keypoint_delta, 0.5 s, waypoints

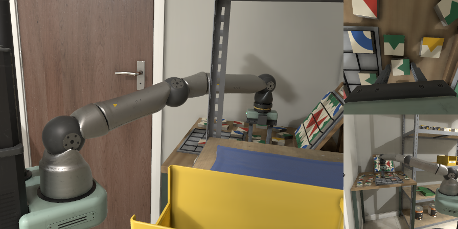R 352 430 1215, 0 100 0, 98 0 -17, 56. Base. Camera 443, 1 27 96, 100 -3 0

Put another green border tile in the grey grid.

R500487501518500496481500503 B500500500
